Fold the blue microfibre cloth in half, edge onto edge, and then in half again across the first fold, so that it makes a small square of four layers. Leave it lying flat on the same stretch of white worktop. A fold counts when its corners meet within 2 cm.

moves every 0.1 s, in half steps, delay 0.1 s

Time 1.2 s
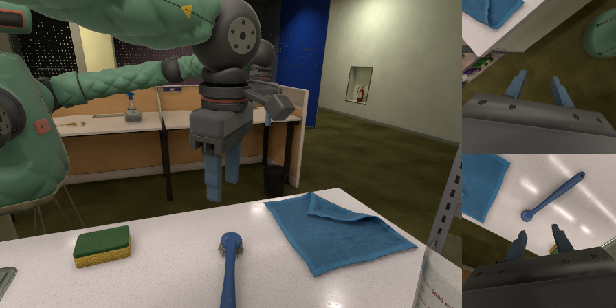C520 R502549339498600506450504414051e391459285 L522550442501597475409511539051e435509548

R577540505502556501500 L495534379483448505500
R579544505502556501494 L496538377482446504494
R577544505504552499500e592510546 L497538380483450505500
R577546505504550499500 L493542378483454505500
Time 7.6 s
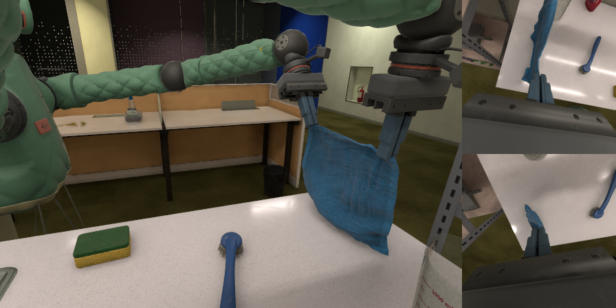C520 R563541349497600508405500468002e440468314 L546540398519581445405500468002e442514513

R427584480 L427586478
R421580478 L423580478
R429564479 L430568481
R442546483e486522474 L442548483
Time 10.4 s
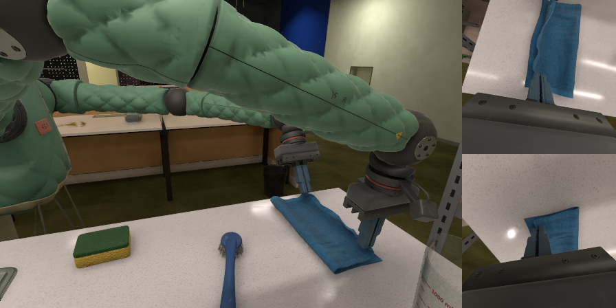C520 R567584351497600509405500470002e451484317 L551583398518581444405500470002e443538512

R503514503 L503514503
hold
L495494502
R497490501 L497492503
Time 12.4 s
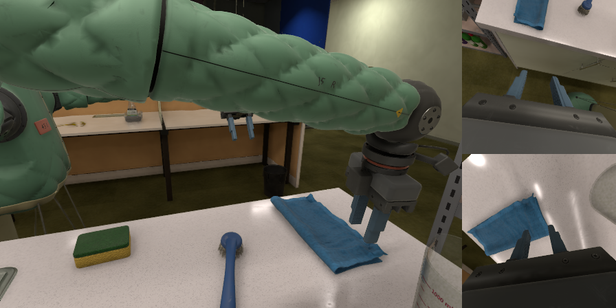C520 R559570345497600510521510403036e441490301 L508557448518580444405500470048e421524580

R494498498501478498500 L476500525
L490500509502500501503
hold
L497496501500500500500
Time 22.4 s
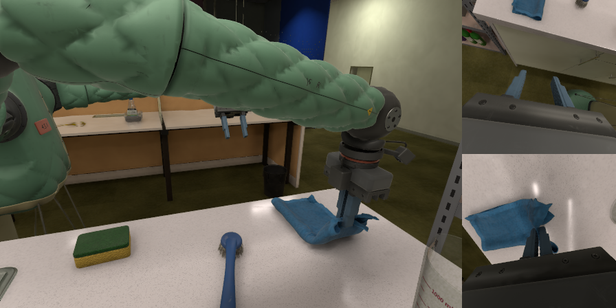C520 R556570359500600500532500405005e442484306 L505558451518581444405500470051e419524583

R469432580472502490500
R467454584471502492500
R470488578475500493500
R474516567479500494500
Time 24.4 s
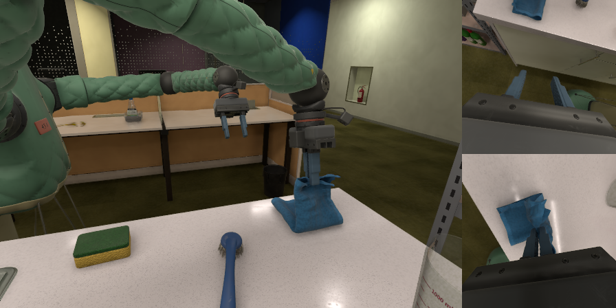C520 R547567384509596472528470409005e448467326 L505558451518581444405500470051e419524583

R481554546479506494500e551522565
R483558541479504493500e554542551
R487558529483502494500
R491542520489502496500
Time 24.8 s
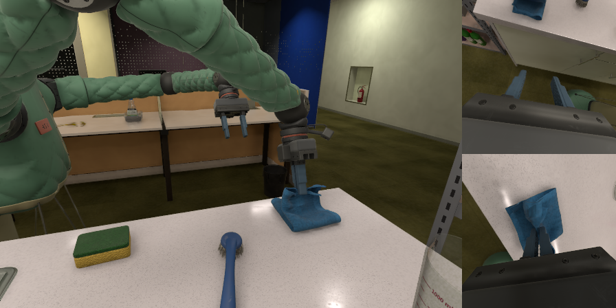C520 R544580391511590458524457413005e455470336 L505558451518581444405500470051e419524583

R490528516491500497517e533530533
R493512508e524532515
hold
L498496499
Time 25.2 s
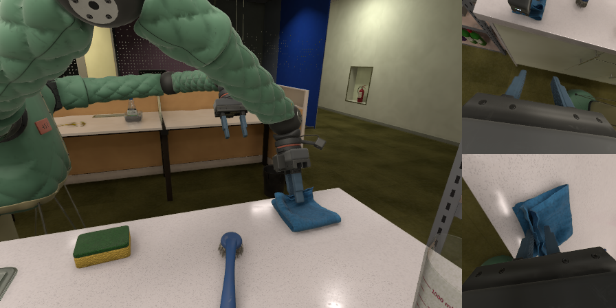C520 R543584393513588455523453415022e458473338 L505558451518581444405500470051e419524583

R497492503
R495480515 L497498501
R490460526500504500515
R489430524506524496500
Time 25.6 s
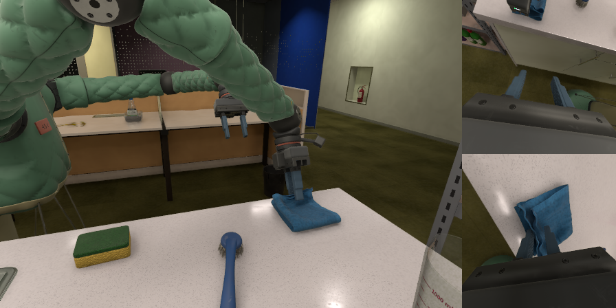C520 R543581396512588455522453415037e458471340 L505558451518581444405500470051e419524583

R491410514513546492511
R495430502521564489500
R497462497524576485511
R499486497524582485500
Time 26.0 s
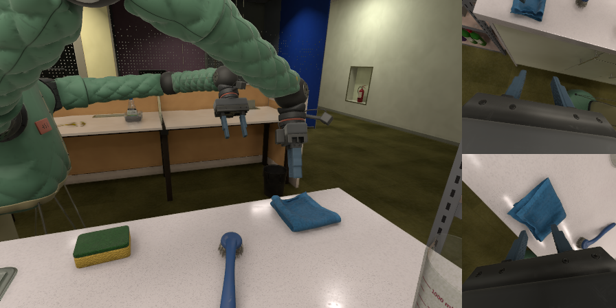C520 R542568397502593464481465408059e454468336 L505558451518581444405500470051e419524583

R500490500526584486511
R497490501524582485500
R497490501524584485511
R496490501524582485500
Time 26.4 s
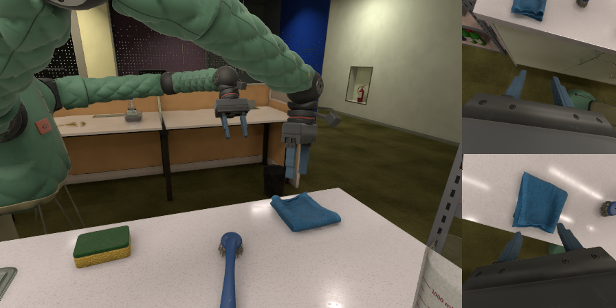C520 R542567397495598483428485432081e451469330 L505558451518581444405500470051e419524583

R497494501524576485505
R498496499519562488500e496520475
R499496502513546492500
R497498501508526496500
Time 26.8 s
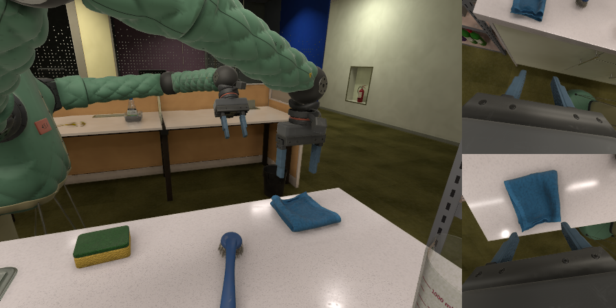C520 R542566397499600498405499470086e447470322 L505558451518581444405500470051e419524583

hold
R497496503
hold
hold
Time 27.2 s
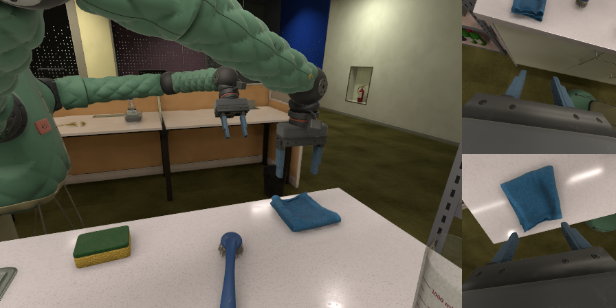C520 R542566397500600500403500474086e447470322 L505558451518581444405500470051e419525583

hold
R509502510500498500490
R525512524499496502463
R542530543499494504500
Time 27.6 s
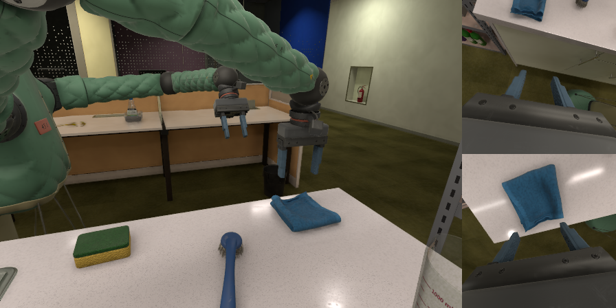C520 R546568400499600500404499472050e450471325 L505558451518581444405500470051e419524583

R553550549498492506474
R540572538498492506500
R518582519499494504500
R502570505
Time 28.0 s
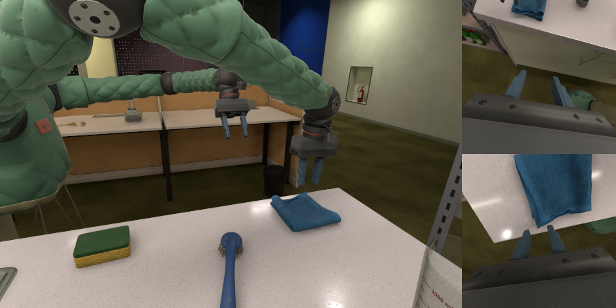C520 R554582407495600498405494468034e460478337 L505558451518581444405500470051e419524583

R497544501 L494494498
R496518501
hold
hold
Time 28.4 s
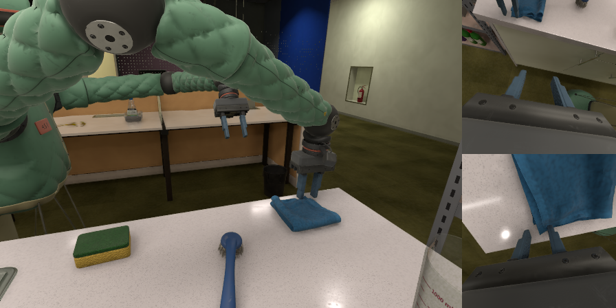C520 R553588407495600498406495468034e462481338 L505558451518581444405500470051e419524583

R499502502 L499498502
hold
hold
R492502497501500498489
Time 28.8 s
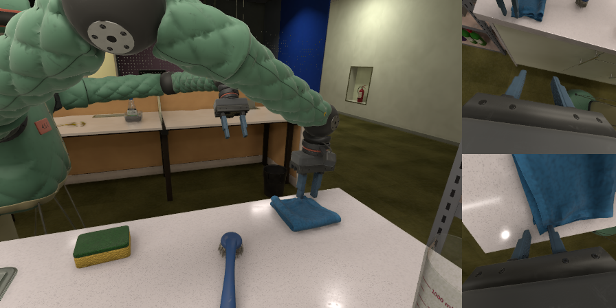C520 R554588407495600498406494468034e462481339 L505558451518581444405500470051e419524583

R486502497501500498478
R484502496
R485500495500500500484
R487502495
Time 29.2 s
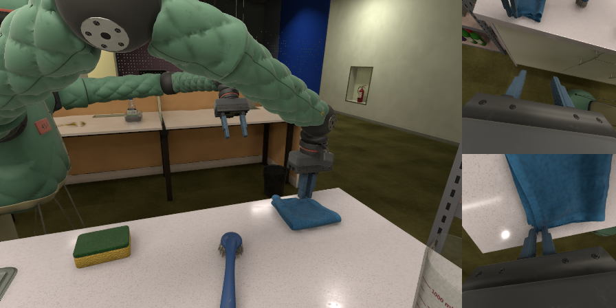C520 R552588407495600498406495468006e461480337 L505558451518581444405500470051e419524582

R486502497500500500495
hold
R492500497
R498486493
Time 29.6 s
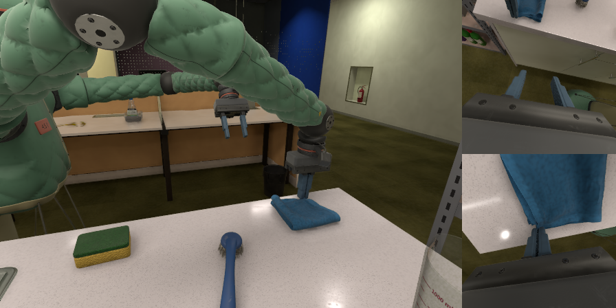C520 R550588406495600498406495467002e460480336 L505558451518581444405500470051e419524583

R502468488
R505452485
R507444481
R507448479
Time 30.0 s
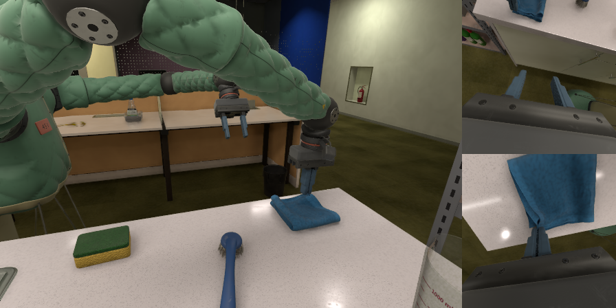C520 R552581403495600498406495468002e458477334 L505558451518581444405500470051e419524583

R507454479
R505472487
hold
hold
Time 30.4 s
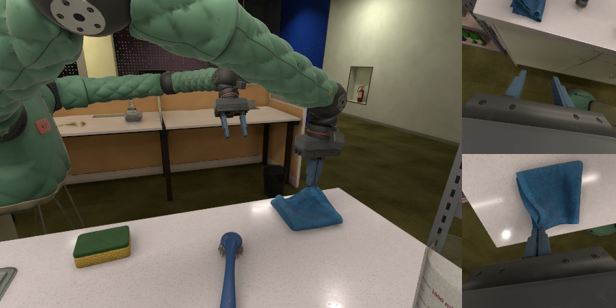C520 R554575400495600498406495468002e457476332 L505558451518581444405500470051e419524583

hold
hold
R494506504
R493520508
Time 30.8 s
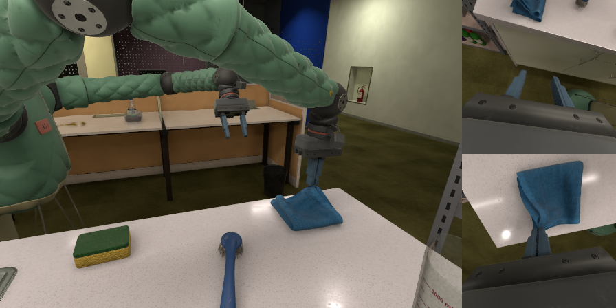C520 R553575400495600498406495468002e457476332 L505558451518581444405500470051e419524583

R493536512
R493542512
R495536509
R496526505500500500518
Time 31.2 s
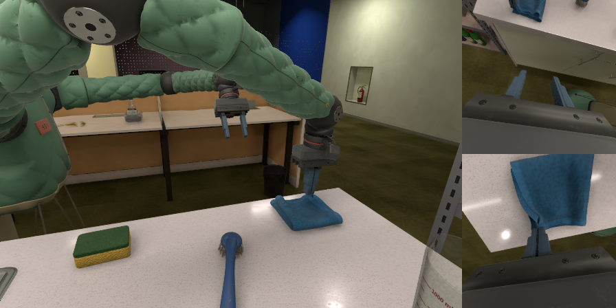C520 R553584402495600498406495468002e459479334 L505558451518581444405500470051e419524583

R503512503
R511496506501500498520
R514478507
R511460506500500500515
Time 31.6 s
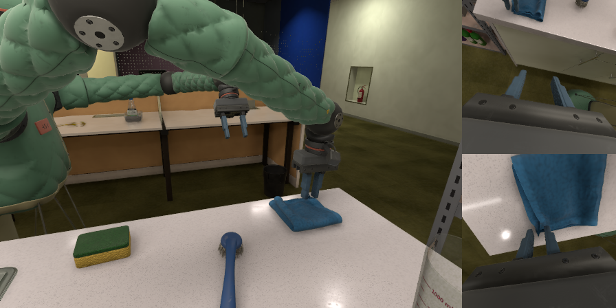C520 R555585403495600498406495468022e460480336 L505558451518581444405500470051e419524583

R498438499500500500500
R483424494501502498536
R457430482502506494500
R436450472503510492528
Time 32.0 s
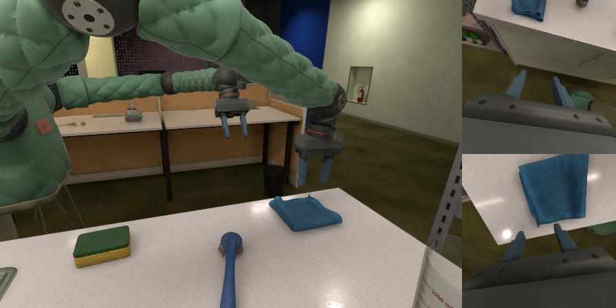C520 R550571401498600499405498470083e455474332 L505558451518581444405500470051e419524583

R436472471502510494500
R452488479499506496500
R476496491
R490498498
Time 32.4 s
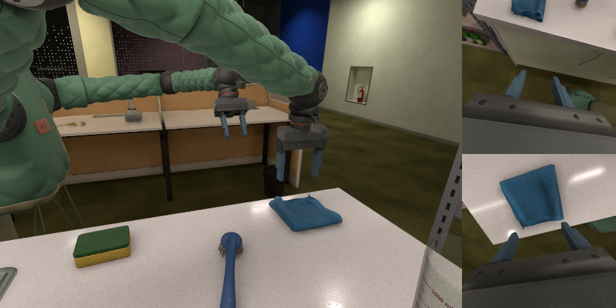C520 R542569397501600500404501474086e447470322 L505558451518581444405500470051e419525583

L499498504
hold
hold
hold
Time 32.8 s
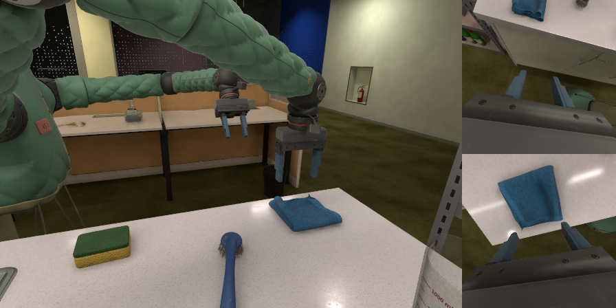C520 R542569397500600500403500474086e447470322 L505558451518581444405500470051e419525583

R496494501 L496496501
hold
hold
hold
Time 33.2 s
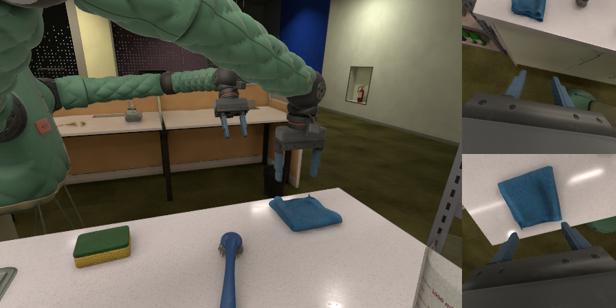C520 R542569397500600500403500474086e447470322 L505558451518581444405500470051e419525583

R498508499500502500500
R499522497500506500500
R499540496500510500500e526530511
R499552496500512500500
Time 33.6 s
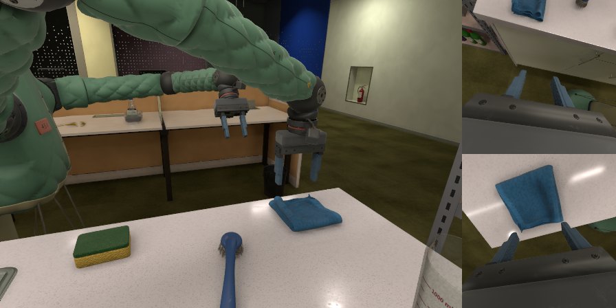C520 R542573396500600500403500477086e448472322 L505558451518581444405500470051e419524583

R499560497500512500500
R498556499500510500500
R497540501
R496522501
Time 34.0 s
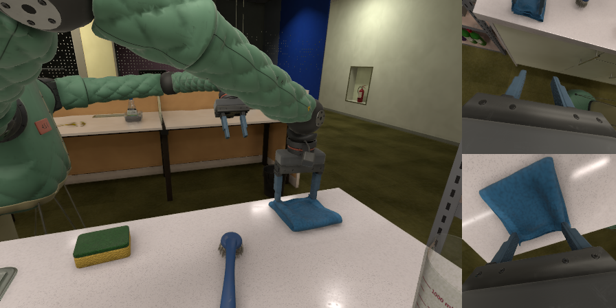C520 R543586396500600500401500484086e451476323 L505558451518581444405500470051e419524583

R496490501
R496460501500500500507
R499424497
R500400489500500500518
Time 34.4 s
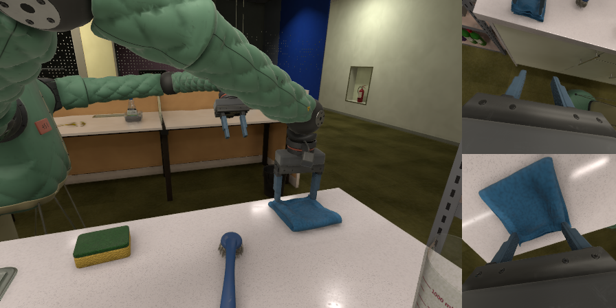C520 R543579395500600500401500484090e449474322 L505558451518581444405500470051e419524583

R503390474
R506392460500500500506
R507414458
R506440466 L498498499
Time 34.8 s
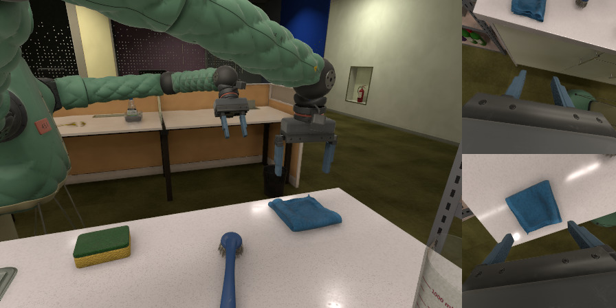C520 R544559388500600500401500484110e443469317 L505558451518581444405500470051e419524583

R503466480
hold
R497496501
hold
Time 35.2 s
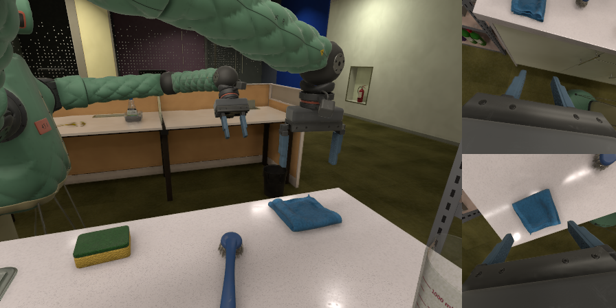C520 R545555386500600500401500484110e442468317 L505558451518581444405500470051e419525583

hold
hold
R500508494501500498497
R505522487501500498491
